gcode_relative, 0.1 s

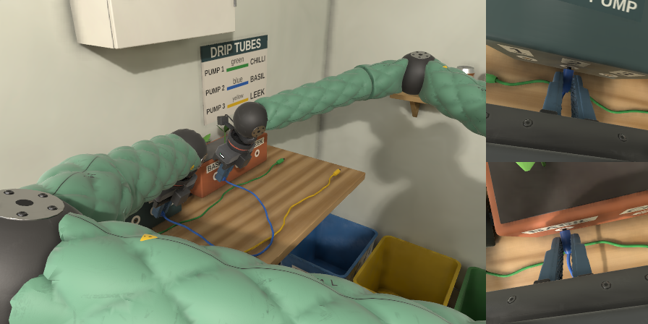R 883 -61 58, 47 2 -88, 5 -100 0, 12. L 874 163 58, 49 2 -87, 3 -100 0, 12. Base. Camera 236 611 541, 58 -69 -43, -76 -65 0

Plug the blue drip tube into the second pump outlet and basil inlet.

T1 G91 G1 X0.0 Y0.0 Z0.0 A0.0 B0.0 C0.0 S0.2
T2 G91 G1 X0.0 Y0.0 Z0.0 A0.0 B0.0 C0.0 S0.0
